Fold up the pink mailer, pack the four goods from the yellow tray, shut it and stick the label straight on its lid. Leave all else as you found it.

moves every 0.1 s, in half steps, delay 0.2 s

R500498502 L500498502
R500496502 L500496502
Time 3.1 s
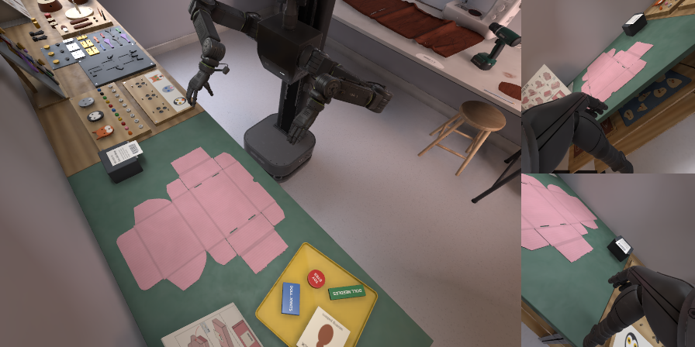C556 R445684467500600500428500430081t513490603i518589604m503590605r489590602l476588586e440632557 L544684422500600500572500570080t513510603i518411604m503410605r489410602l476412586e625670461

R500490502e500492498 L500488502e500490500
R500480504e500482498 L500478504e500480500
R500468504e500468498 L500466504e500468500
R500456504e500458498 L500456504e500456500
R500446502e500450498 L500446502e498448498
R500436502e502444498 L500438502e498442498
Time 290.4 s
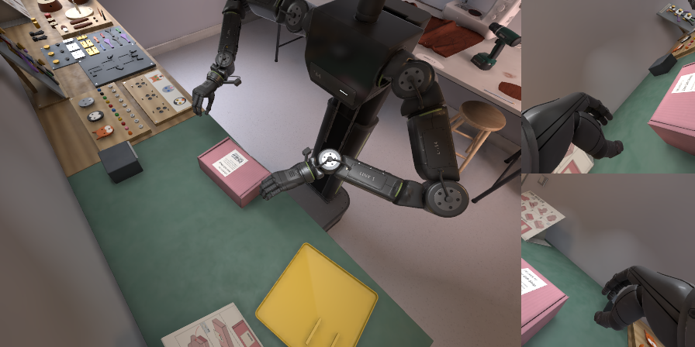C556 R453669431480586453446450432027t512520605i520558605m505559605r492533555l482533550e487610533 L514674351452587485582550527035t512485605i518437605m503437605r489436602l477434592e623644332

hold
hold
hold
hold
hold
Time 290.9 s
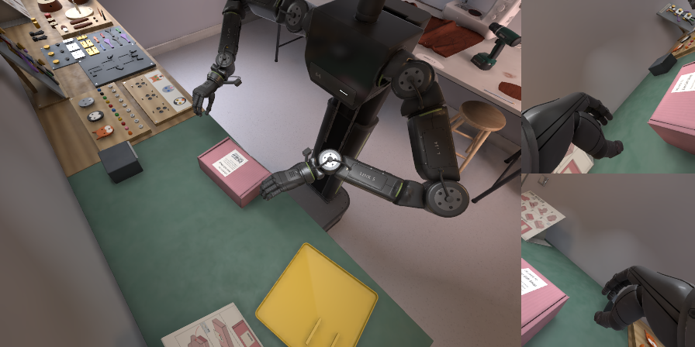C556 R454669431480586453446450432027t512520605i520558605m505559605r492533555l482533550e487610533 L515675351452587485582550527035t512485605i518437605m503437605r489436602l477434592e624644332

hold
L502498500
hold
hold
hold
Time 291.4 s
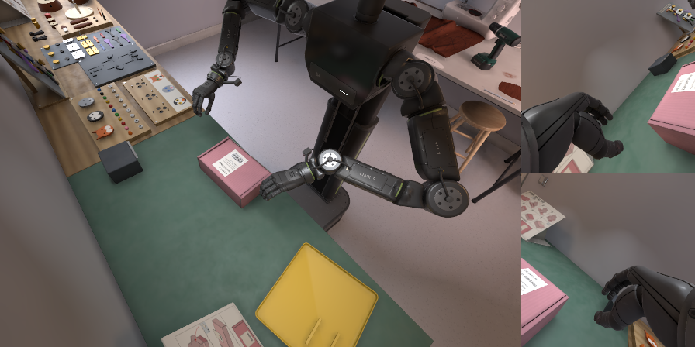C556 R454669431480586453446450432027t512520605i520558605m505559605r492533555l482533550e487610533 L515675351453587485582550527035t512485605i518437605m503437605r489436602l477434592e624644332

done
